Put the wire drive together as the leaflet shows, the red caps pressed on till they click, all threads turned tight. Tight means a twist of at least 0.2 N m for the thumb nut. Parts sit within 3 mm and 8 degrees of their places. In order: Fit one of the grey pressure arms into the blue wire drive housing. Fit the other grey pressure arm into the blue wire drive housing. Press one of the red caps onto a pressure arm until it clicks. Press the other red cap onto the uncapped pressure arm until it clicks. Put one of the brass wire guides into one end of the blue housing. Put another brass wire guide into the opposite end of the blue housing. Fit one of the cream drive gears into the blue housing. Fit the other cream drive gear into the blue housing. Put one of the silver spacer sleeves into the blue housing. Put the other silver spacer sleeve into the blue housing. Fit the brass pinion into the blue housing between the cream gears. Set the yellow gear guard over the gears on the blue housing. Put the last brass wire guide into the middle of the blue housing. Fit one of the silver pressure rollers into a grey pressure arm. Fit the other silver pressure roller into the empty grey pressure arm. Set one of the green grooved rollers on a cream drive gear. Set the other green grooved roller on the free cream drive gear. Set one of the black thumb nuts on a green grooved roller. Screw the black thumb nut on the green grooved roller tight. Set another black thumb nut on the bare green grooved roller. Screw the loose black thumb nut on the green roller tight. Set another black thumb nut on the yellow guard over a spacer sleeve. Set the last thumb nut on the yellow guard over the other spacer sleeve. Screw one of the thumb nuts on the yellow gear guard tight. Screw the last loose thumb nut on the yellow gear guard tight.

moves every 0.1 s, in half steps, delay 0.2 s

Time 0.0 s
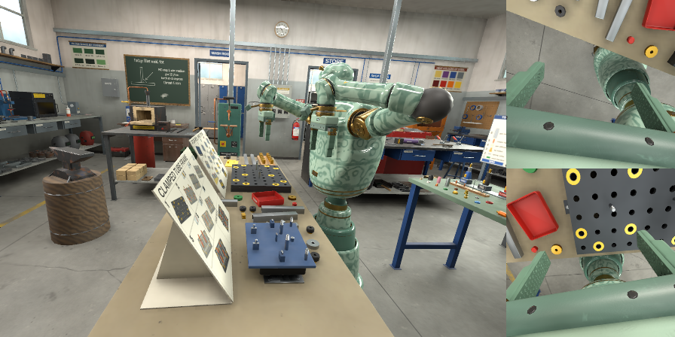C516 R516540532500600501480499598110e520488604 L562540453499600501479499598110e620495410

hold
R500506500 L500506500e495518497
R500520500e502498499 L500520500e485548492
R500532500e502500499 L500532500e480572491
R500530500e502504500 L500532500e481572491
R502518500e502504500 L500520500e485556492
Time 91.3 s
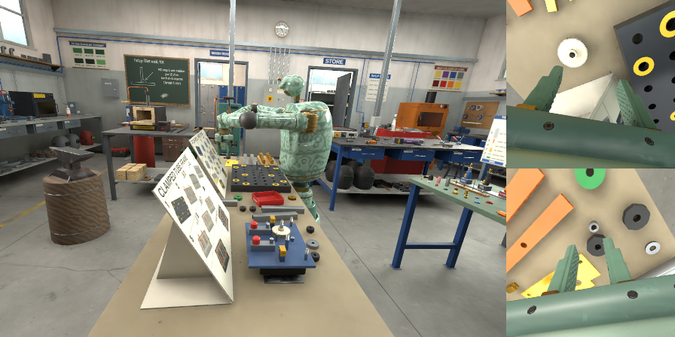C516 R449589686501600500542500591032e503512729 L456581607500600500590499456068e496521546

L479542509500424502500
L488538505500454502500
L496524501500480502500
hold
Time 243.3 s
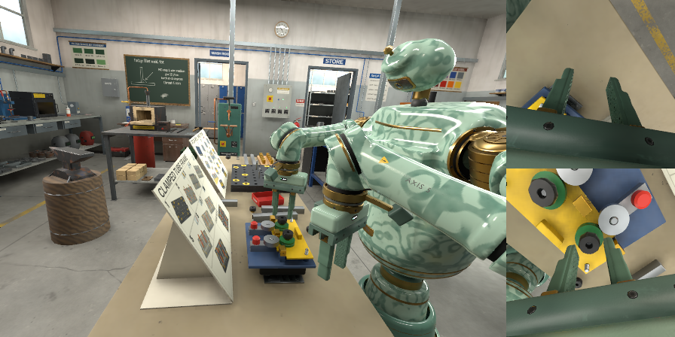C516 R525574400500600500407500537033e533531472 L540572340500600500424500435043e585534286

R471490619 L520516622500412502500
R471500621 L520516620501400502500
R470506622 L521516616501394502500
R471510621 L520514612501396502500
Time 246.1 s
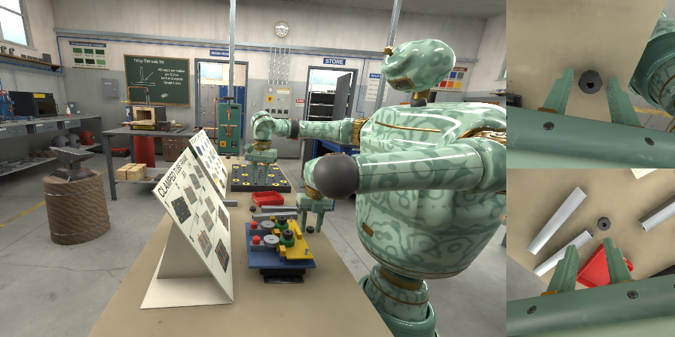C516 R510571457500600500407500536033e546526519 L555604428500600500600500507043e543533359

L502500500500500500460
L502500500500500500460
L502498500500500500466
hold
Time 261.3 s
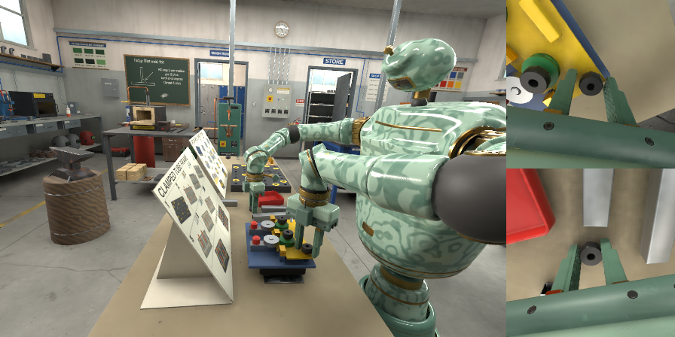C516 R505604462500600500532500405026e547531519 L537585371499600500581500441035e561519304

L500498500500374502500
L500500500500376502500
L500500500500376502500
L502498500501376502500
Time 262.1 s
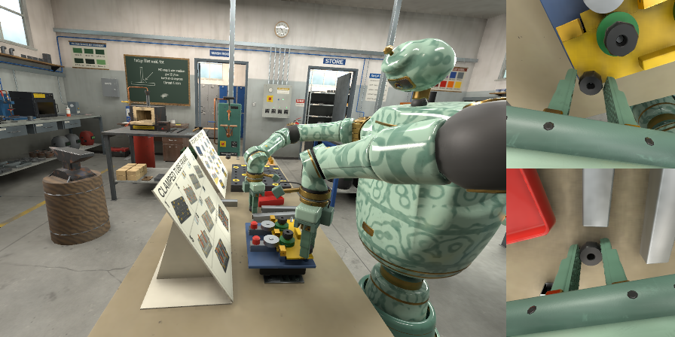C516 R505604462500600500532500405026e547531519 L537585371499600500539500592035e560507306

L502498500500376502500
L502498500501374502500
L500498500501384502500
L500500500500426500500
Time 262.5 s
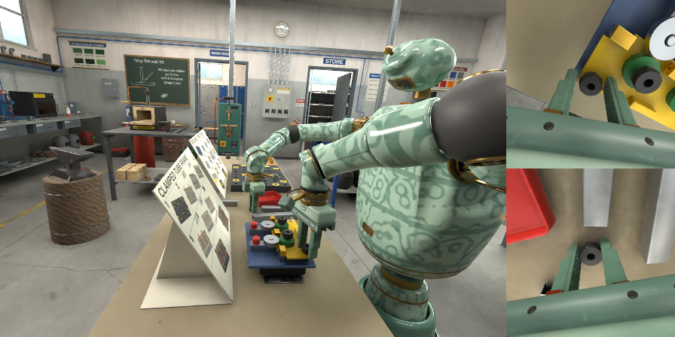C516 R505604462500600500532500405026e547531519 L537585371500600499463500593035e560500309

L500500500500470500500
hold
hold
L502498500500550500465
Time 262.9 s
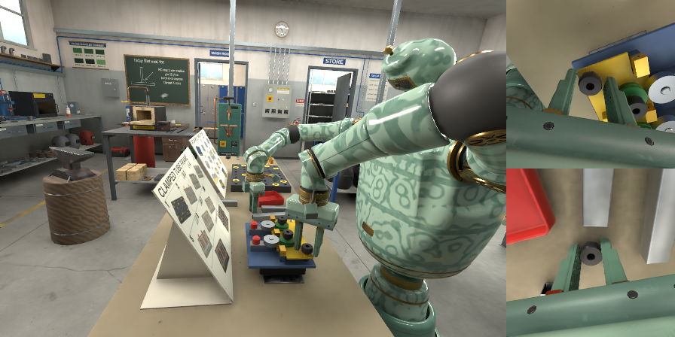C516 R505604462500600500532500405026e547531519 L537585371500600500413500550035e560496311

L502498500500600498500
L502500500500622498500
L502500500499624498500
L502500500499624498500
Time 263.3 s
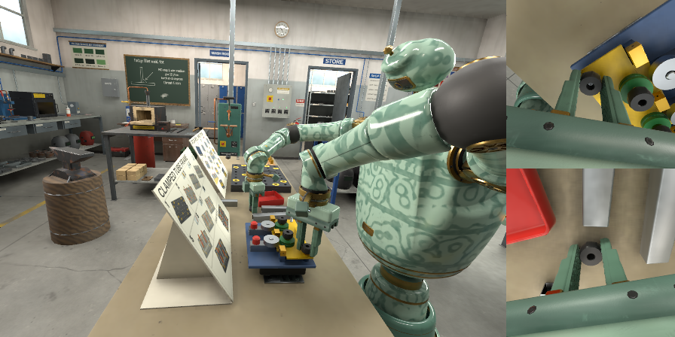C516 R505604462500600500532500405026e547531519 L537585371500600500435500576026e560499310

L502500500499626498500
L502500500499626498500
L502500499499624498500
L502500499499624498500
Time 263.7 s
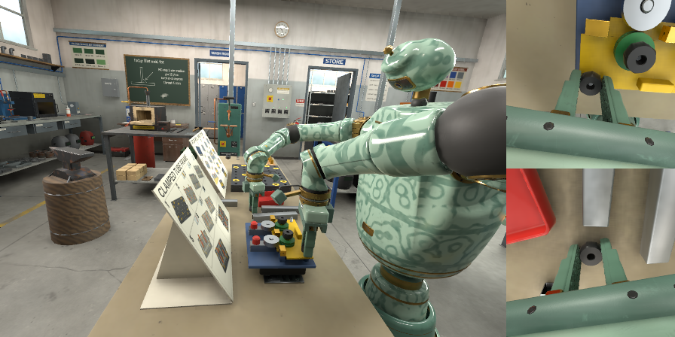C516 R505604462500600500532500405026e547531519 L537585371499600501519500598026e560505307

L502500499497624497500
L502500499497624497500
L502500500499624498500
L502500500499626498500
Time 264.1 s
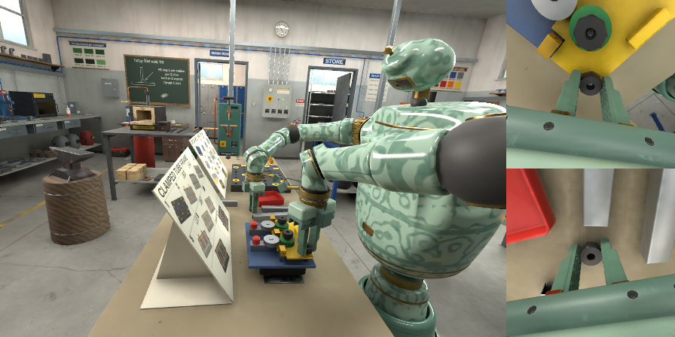C516 R505604462500600500532500405026e547531519 L537585371499600501588500547026e561512305

L502500500499626498500
L502500500499626498500
L502500500499624498500
L500500500499624496500
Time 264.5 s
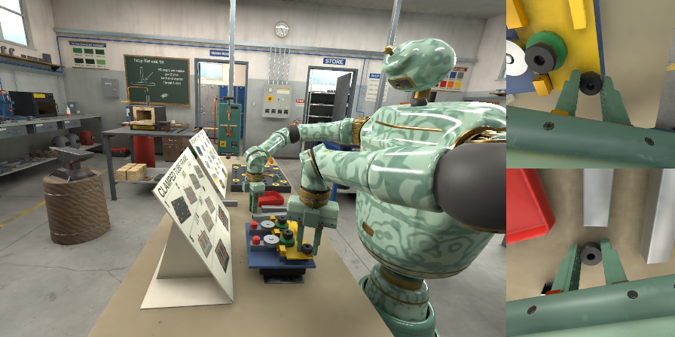C516 R505604462500600500532500405026e547531519 L537585371499600500592501460026e561517304

L500500500499626496500
L500500500499624498500
L500500500499624498500
L502500500499626498500
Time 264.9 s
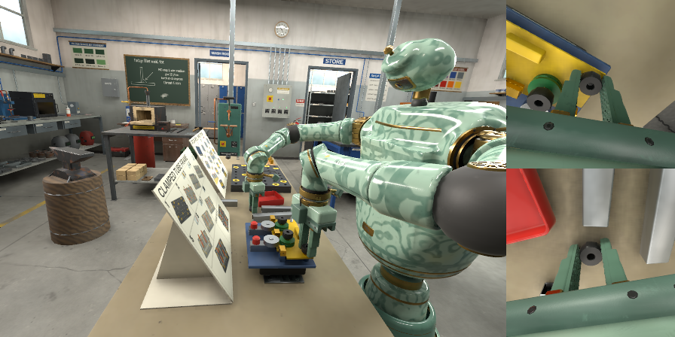C516 R505604462500600500532500405026e547531519 L537585371499600501526501404026e561524303

L502502500499624498500
L502502500499624498500
L502502500499626498500
L501502502499624498500
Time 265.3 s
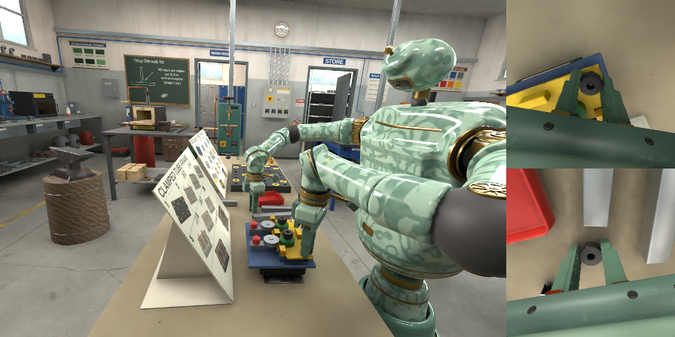C516 R505604462500600500532500405026e547531519 L537585371499600501441500419026e562529303

L501502502499608498510
L501502502498526500500
L502500500500434500500e498492500
L500498500500386502500
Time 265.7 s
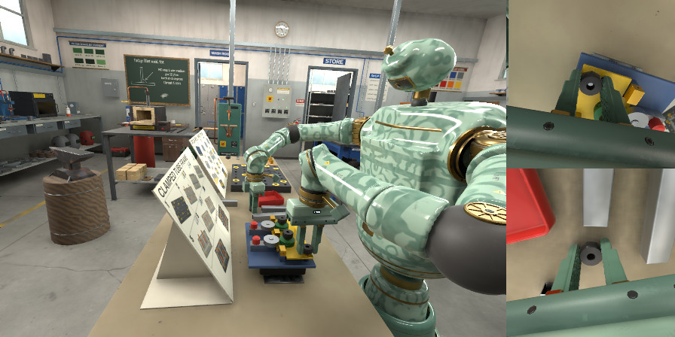C516 R505604462500600500532500405026e547531519 L537585371500600500400500491031e563535303

L500500498500376502500
L500498500500374502500
L502498500501374502500
L502498500501374502500
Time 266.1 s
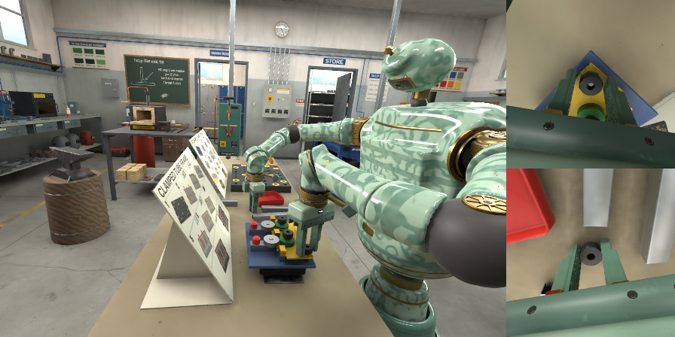C516 R505604462500600500532500405026e547531519 L537585371500600500425500434036e562532303

L500498500500374502500
L500498500500376502500
L500498500500374502500
L502500500501376502500
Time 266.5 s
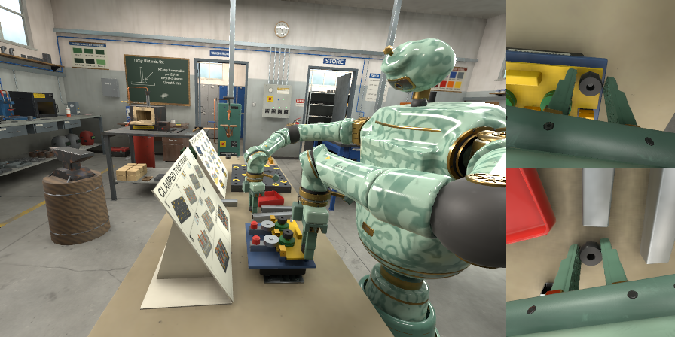C516 R505604462500600500532500405026e547531519 L537585371500600500504500400036e561525303

L500500500502376500500
L500498500500376500500
L500498500500374502500
L502498500500374502500
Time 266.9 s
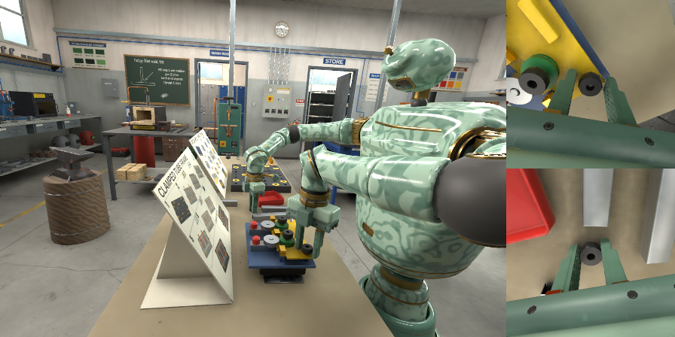C516 R505604462500600500532500405026e547531519 L537585371499600500574501432036e561520303

L502498500500376502500
L500498500500376502500
L500498500500382502500
L500498500502424500500
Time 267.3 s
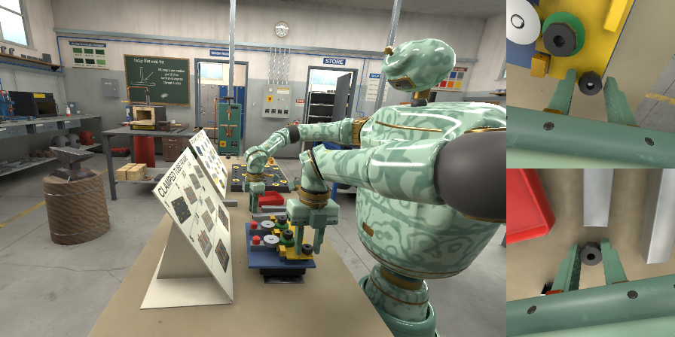C516 R505604462500600500532500405026e547531519 L537585371500600500597500526036e560513305

L500500500502470500500
hold
hold
L502498500499546498464
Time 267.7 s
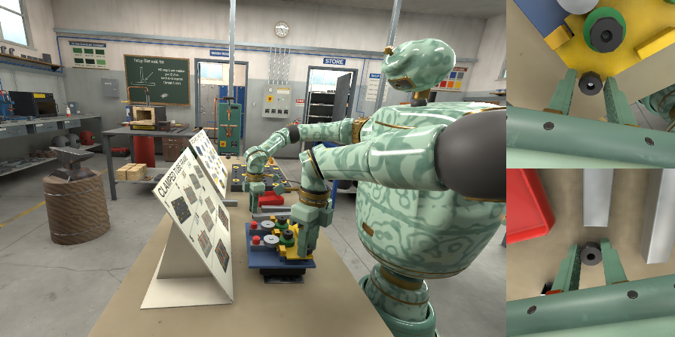C516 R505604462500600500532500405026e547531519 L537585371500600500568500573036e560510305

L502498500499592498500
L502500500500612498500
L502500500500612500500
L502500500500612498500
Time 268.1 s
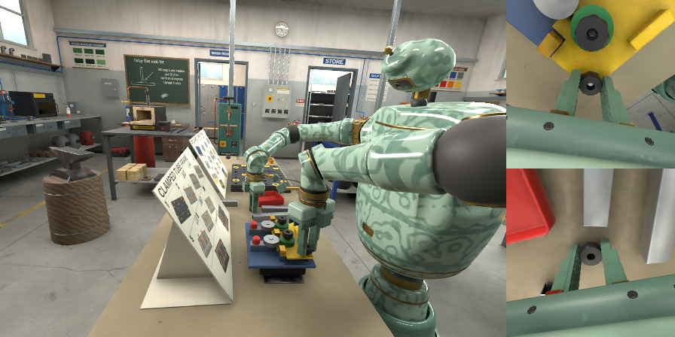C516 R505604462500600500532500405026e547531519 L537585371500600500581500558026e560512305

L502500500500612498500
L502500500500612498500
L502500500500614498500
L502500500499612496500
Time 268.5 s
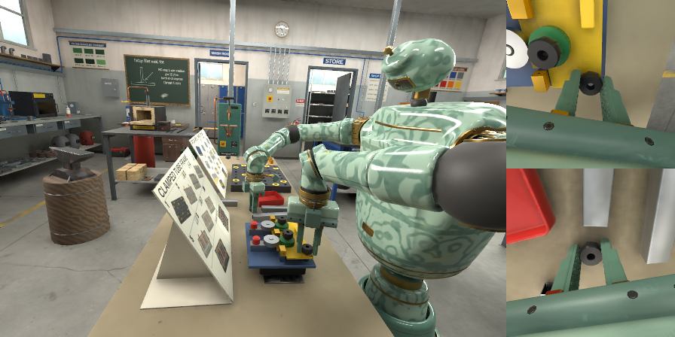C516 R505604462500600500532500405026e547531519 L537585371499600500596501472026e561517304

L502500500499612496500
L502500500499612496500
L502500500499614498500
L502500500499612498500
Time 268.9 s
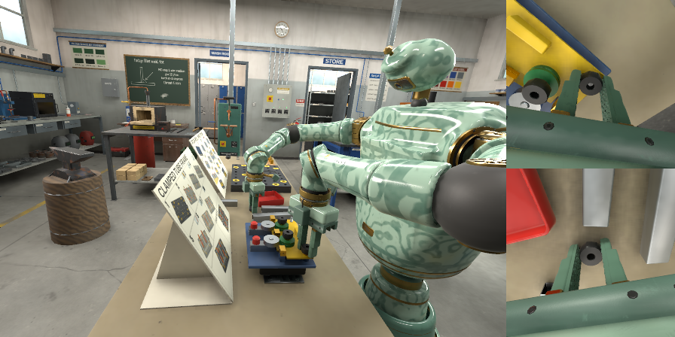C516 R505604462500600500532500405026e547531519 L537585371499600500546501411026e561523303

L502500500499614498500
L502500500499614498500
L500500500499616498500
L500500502500618498500
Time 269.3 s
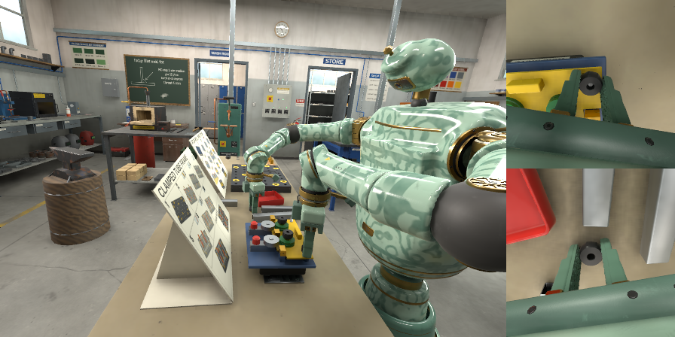C516 R505604462500600500532500405026e547531519 L537585371500600501478500402026e562528303

L501500502500610498500
L502500500500570500500
L502500499500530500500
hold
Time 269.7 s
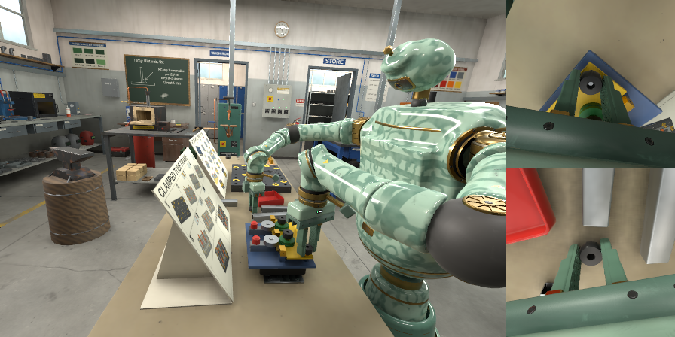C516 R505604462500600500532500405026e547531519 L537585371500600500410500456027e562533303

hold
L502500500500546500500
L502500500500582500500
L502500500500564500500
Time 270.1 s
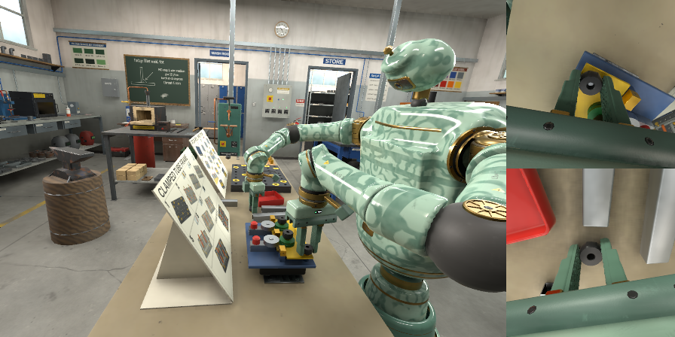C516 R505604462500600500532500405026e547531519 L537585371500600500406500467026e562534303

L502500500500526500500
hold
hold
L502500500500504500510
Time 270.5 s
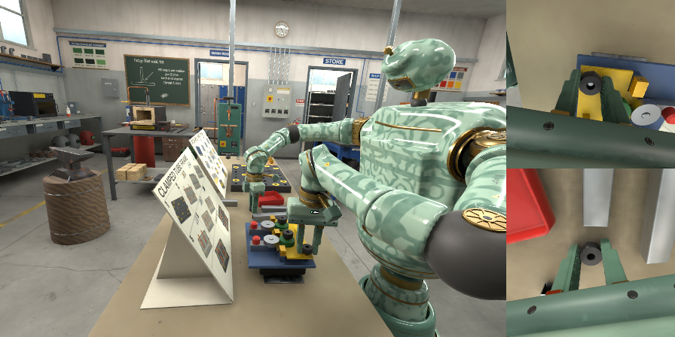C516 R505604462500600500532500405026e547531519 L537585371500600500400500504026e563536303

L502500500500504500507
R502496500500498500500 L500496500
R503476497500488500500 L500480500
R504454491500472500500 L500460500
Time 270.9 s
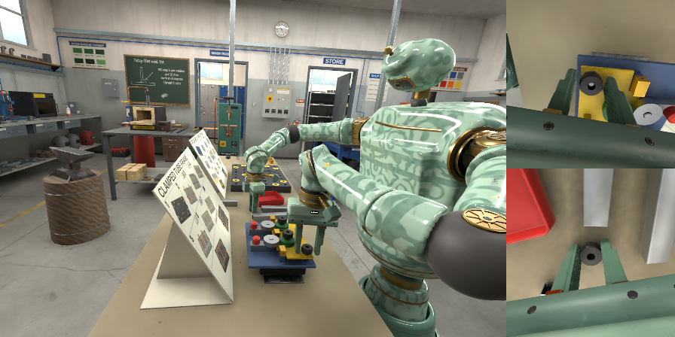C516 R505604462500600500532500405026e547531519 L537585371500600500400500506034e563536303

R515434473500440500500 L504440493500496500500
R525428457500410500500 L511432482500488500500
R530432445500394500500 L524440450500474500500
R532446444500390500500 L540460419500460498500
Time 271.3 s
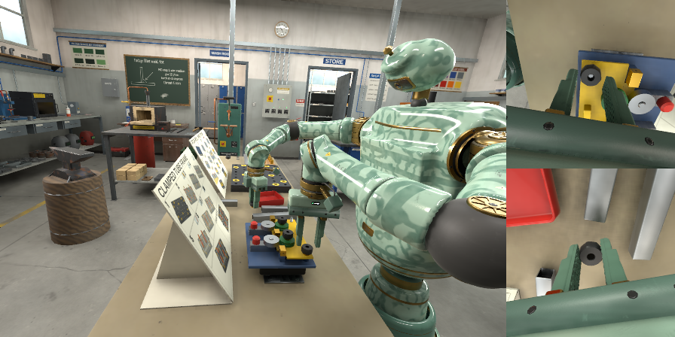C516 R506598461500600500545500411026e546526519 L537580371500600500400500506033e562531303

R532454444500388500500 L550480397500448498500
R530458445500390500500 L553494389500440500500
R529462447500388500500 L556504386498436500500
R529464449500388500500 L558510386499436498500
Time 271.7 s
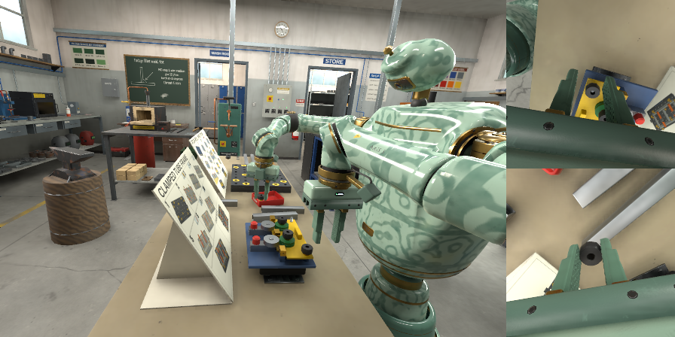C516 R513584449499600500597501477026e543517514 L544569356500600501402500480033e575523291

R529466449500386500500 L556512386499440498500
R529466449500388500500 L552510395498450500500
R529468449500390500500 L540508419498466500500
R529468447500388500500 L528506443500480500500
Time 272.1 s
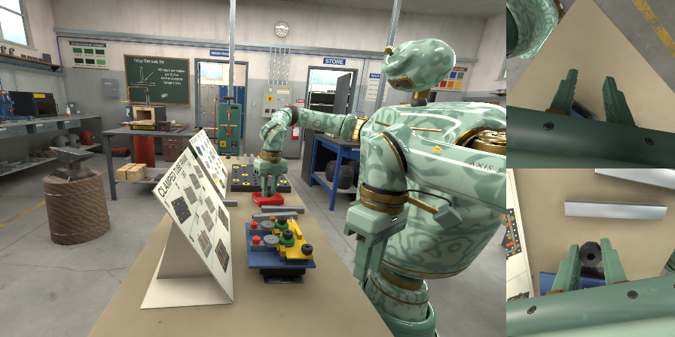C516 R518578440499600500589501545026e540509506 L554570336500600501417500444033e602522278

R530468445500388500500 L515504471500490500500
R533470442500388500500 L507502489
R536474437500388500500
R539484433500390500500
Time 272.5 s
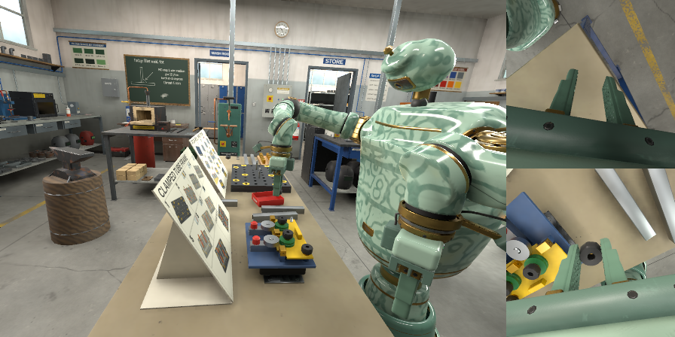C516 R525570427500600500519500598026e538502497 L561572320499600501432500427033e619521276

R536506437498400500500
R529532447498418500500
R520548470500444500500
R509552488500466502500
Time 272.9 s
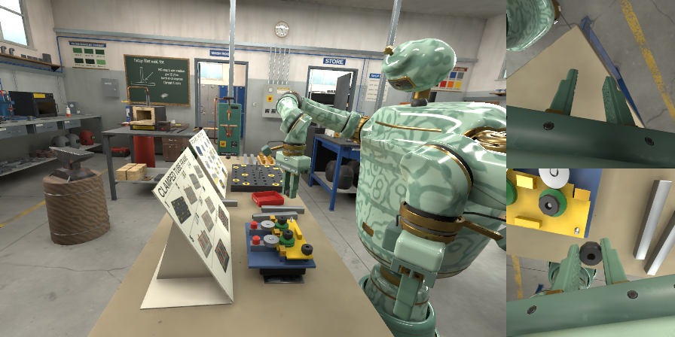C516 R532567416500600500452499588026e536498485 L561572320499600500432500426033e619521276

R502536499498484501500
R502516500
R502504500500500500500
R500500500
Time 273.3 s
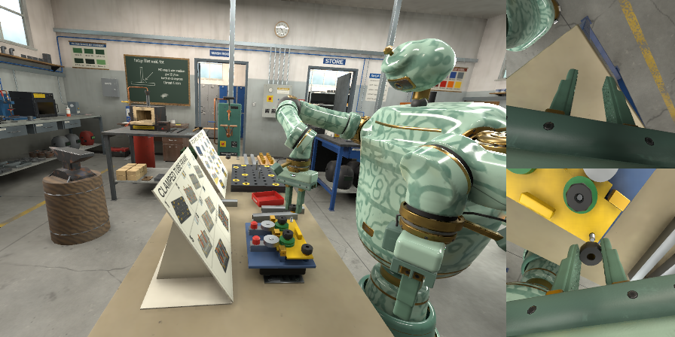C516 R535577410500600500423500564026e534503480 L561572320499600500432500426033e619521276

hold
hold
hold
hold
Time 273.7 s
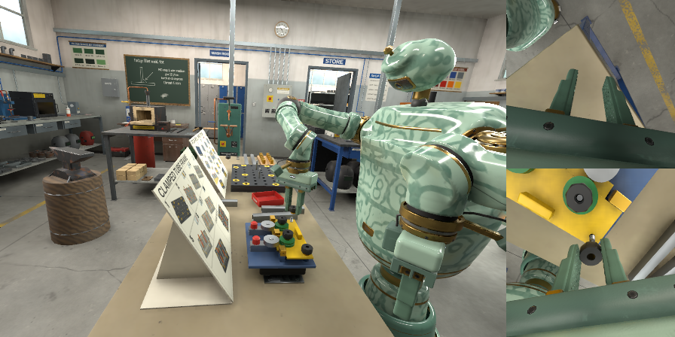C516 R535578410500600500423500564026e534503480 L561572320499600500432500426033e619521276

R500506500
R500512502
R500518502
R502522500
R502524500
